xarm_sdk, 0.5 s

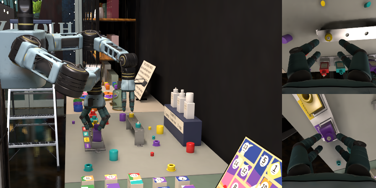R 328 -157 97, 1 -2 -100, 90 -43 2, 35, tips 18 -26 131, 19 26 131, -19 26 131, -19 -26 131. L 495 77 120, 0 1 -100, -8 -100 -1, 48, tips 19 32 131, 19 -32 131, -19 -32 131, -19 32 131. Base. Camera 238 -1669 523, 18 97 -19, 98 -18 2
right.set_servo_cartesian([327.9, -156.9, 96.8, 179.0, 0.5, 64.2])
right.set_gripper_position(270)
right.move_thumb(18.3, -25.9, 130.8)
right.move_index(18.6, 25.8, 130.8)
right.move_middle(-18.6, 25.7, 131.2)
right.move_ring(-18.6, -25.9, 131.1)
left.set_servo_cartesian([495.5, 76.5, 119.9, -179.7, 0.2, -4.5])
left.set_gripper_position(362)
left.move_thumb(19.0, 31.9, 131.3)
left.move_index(18.6, -31.9, 131.1)
left.move_middle(-18.6, -31.7, 130.7)
left.move_ring(-18.6, 31.8, 131.0)
base.move(0.0, 0.0, 0.0)

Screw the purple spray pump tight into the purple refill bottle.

right.set_servo_cartesian([349.0, -153.7, 96.5, 178.7, 0.7, 135.8])
right.set_gripper_position(271)
right.move_thumb(18.3, -25.8, 130.8)
right.move_index(18.6, 25.9, 130.8)
right.move_middle(-18.6, 25.8, 131.2)
right.move_ring(-18.6, -26.0, 131.0)
left.set_servo_cartesian([495.6, 76.6, 119.8, -179.7, 0.2, -4.5])
left.set_gripper_position(364)
left.move_thumb(19.0, 32.1, 131.4)
left.move_index(18.6, -32.4, 131.2)
left.move_middle(-18.6, -32.1, 130.7)
left.move_ring(-18.6, 32.1, 131.0)
base.move(-0.2, 0.0, 0.0)
